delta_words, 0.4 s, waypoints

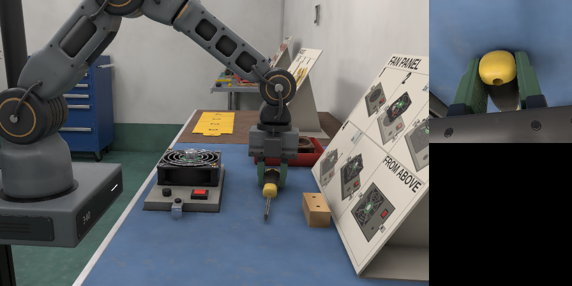R 120 271 766, -1 100 -2, 98 0 -20, 32. Base. Camera 288, 0 25 97, 100 -1 0

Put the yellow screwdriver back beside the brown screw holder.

R right 0 tipaway 0 open 18 B500500500
